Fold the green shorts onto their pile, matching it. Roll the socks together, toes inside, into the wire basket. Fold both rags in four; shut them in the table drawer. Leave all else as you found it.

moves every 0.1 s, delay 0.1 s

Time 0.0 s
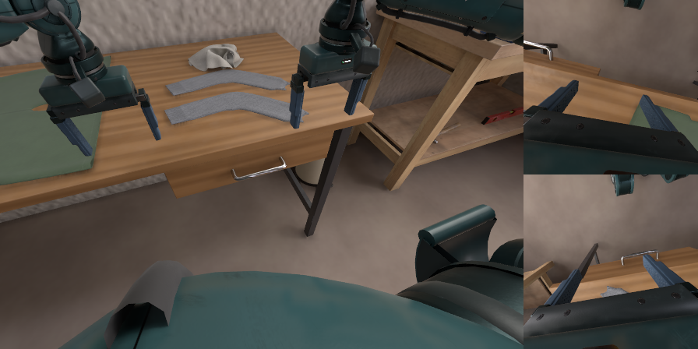C549 R528565344500600499407500464110e597520316 L434570333500600501407500464110e392514270 E479549

hold
E509498
E532493
E565487
E599480
E625474
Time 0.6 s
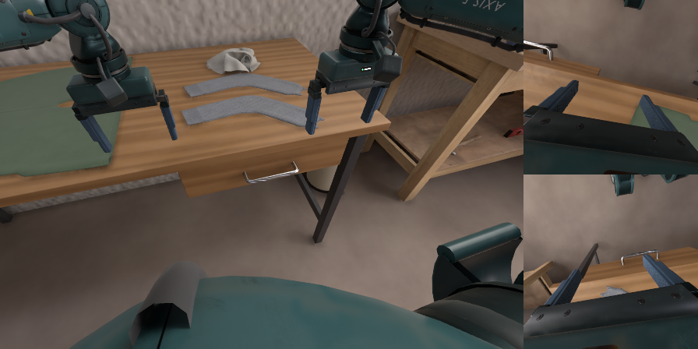C547 R539565340500600499403500474110e605520305 L445570339500600501403500475110e397514281 E485547

E638471
E636472
E620475
E591481
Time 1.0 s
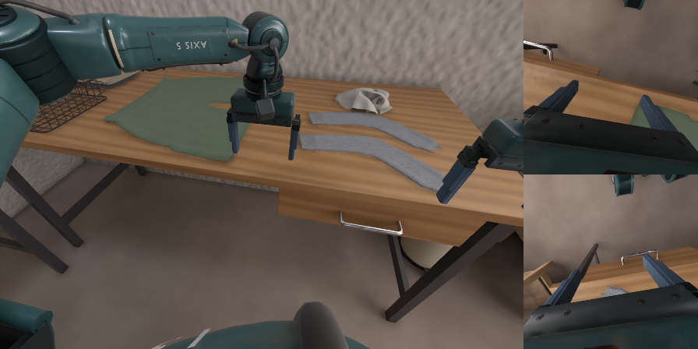C541 R590567302500600499404500527110e628522238 L509572350500600500404500528110e437517324 E516541

E555489
hold
hold
hold
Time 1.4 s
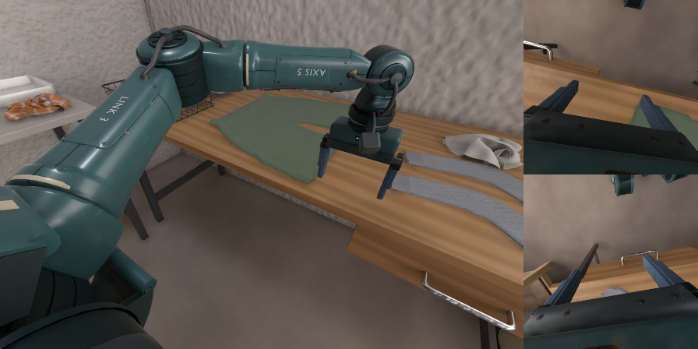C537 R608569270499600499417500556110e625524197 L545574340501600500417500556110e469518338 E534537

hold
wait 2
E503499
E521494
E551486
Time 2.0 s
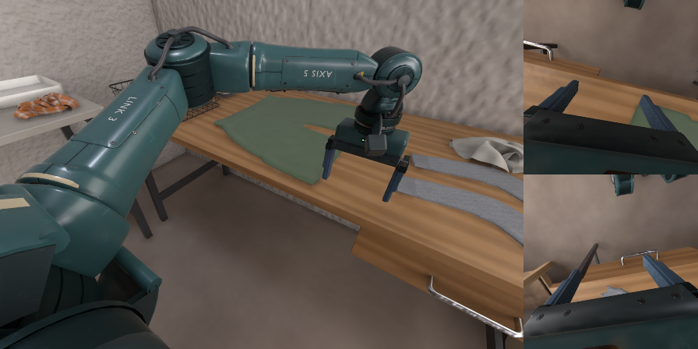C537 R609569268499600499418500557110e624524195 L547574339501600500418500558110e471518338 E535537

E585477
E612470
E624467
E617469
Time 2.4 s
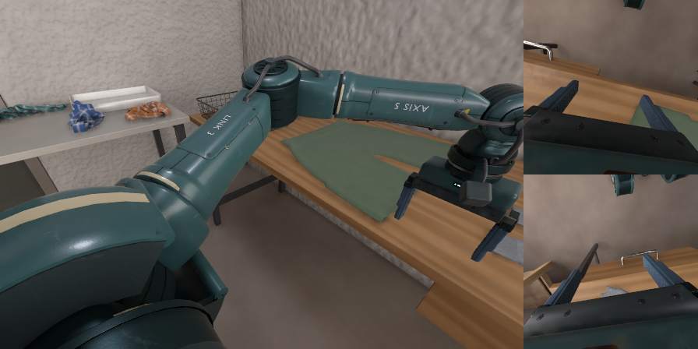C532 R615571227499600500442500582110e605526153 L582576315501600500443500582110e510520340 E555532

E592476
E556485
hold
hold
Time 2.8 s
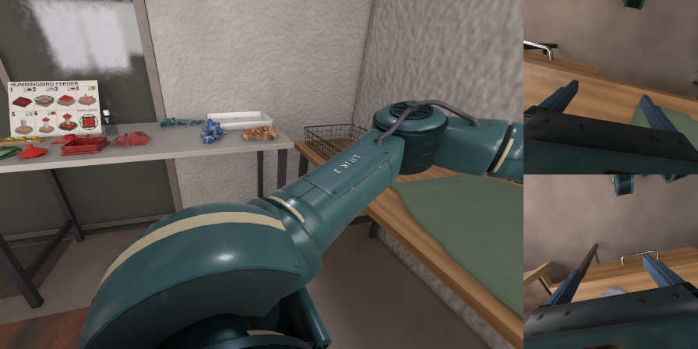C526 R607573183499600500476500597110e570528118 L608578277501600500477500597110e551522327 E576526

hold
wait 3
E498501
E484509
E458524
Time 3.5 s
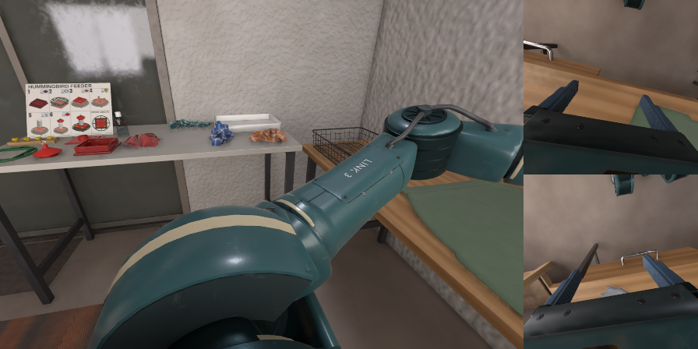C526 R606573181499600500478500598110e568528117 L609578275501600500478500598110e552522326 E577526

E425542
E393560
E367574
E349584
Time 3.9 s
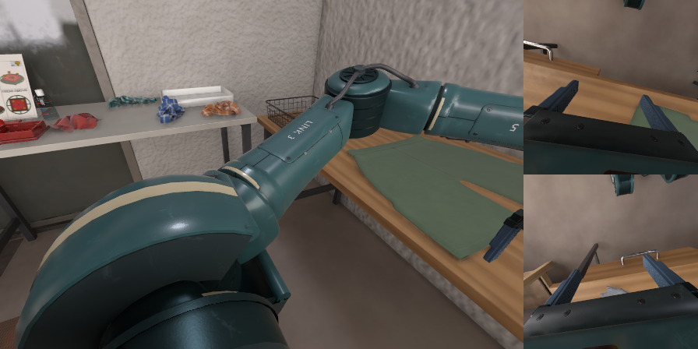C534 R614570211499600500454500589110e594525139 L594575302501600500455500589110e526519338 E563534

E342588
E345586
E360578
E384564
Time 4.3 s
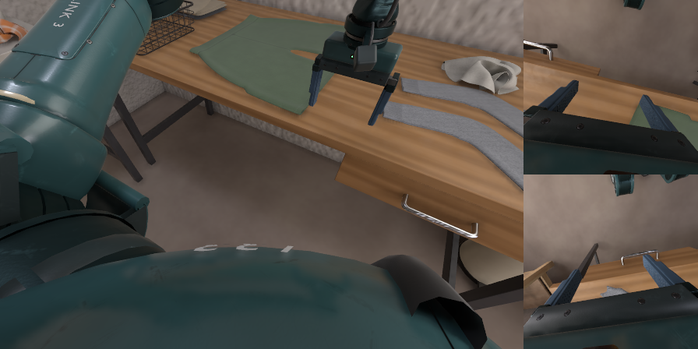C554 R601563289500600499410500543110e628518219 L529568349500600500410500544110e454512337 E526554

E415547
E450527
hold
hold
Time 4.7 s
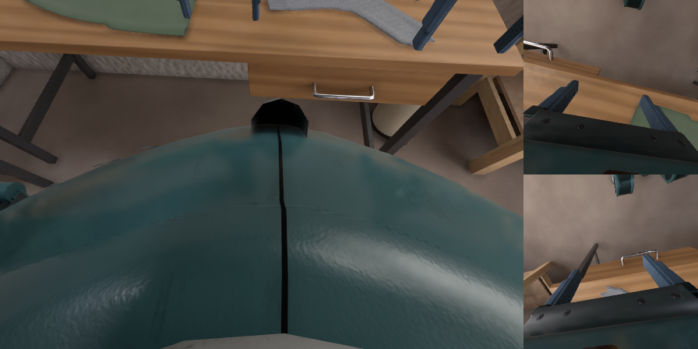C568 R569559330500600499400500503110e622514278 L479564356500600501400500503110e416508314 E502568

hold
hold
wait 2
E502497
E512479
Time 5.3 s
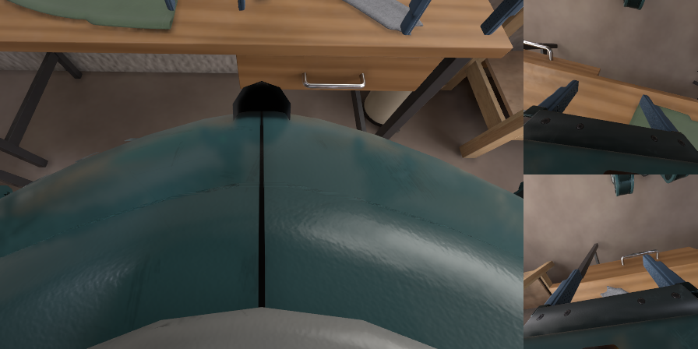C568 R566559333500600499400500500110e621514282 L475564356500600501400500500110e413508312 E500569

E528450
E544422
E551409
E545418
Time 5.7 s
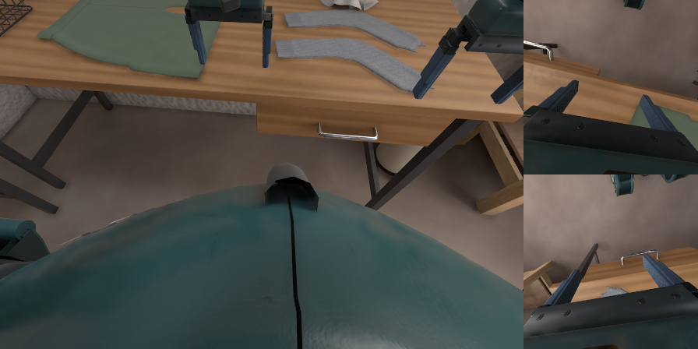C557 R577562320500600499401500512110e625517263 L490567354500600501401500512110e423511317 E507557

E529446
hold
hold
hold
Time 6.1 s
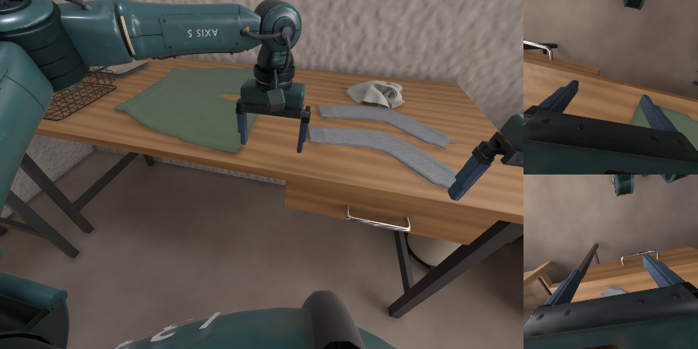C543 R588567305500600499403500524110e628522243 L505572350500600501403500525110e434516323 E514543

hold
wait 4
Re500498500 Le500498500
R500501500e501496500 L500501500e500497501
Re501495500 Le500496501
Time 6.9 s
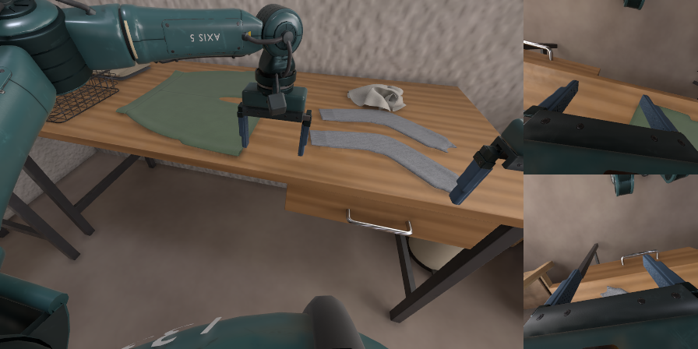C543 R588567305500600499403500525110e628522242 L505572350500600501403500525110e434516323 E514543

Re501494500 Le500495501
Re501493500 Le500494501
Re501491500 Le500493502
Re501490500 Le500492502
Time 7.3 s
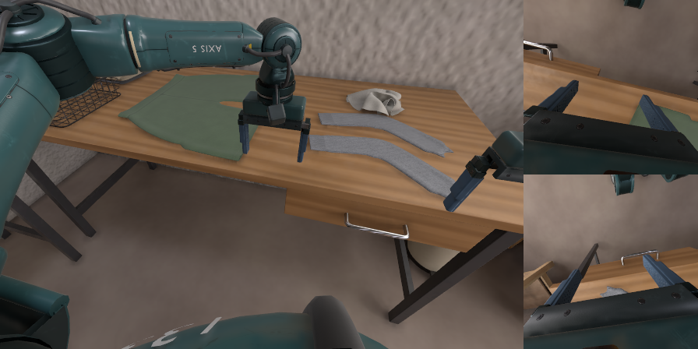C543 R588572305500600499403500524110e629524242 L505577350500600501403500525110e434518323 E514543

Re501489500 Le500491502
Re501488500 Le500490502
Re501487500 Le500490502
R500501501e501486500 Le501489502
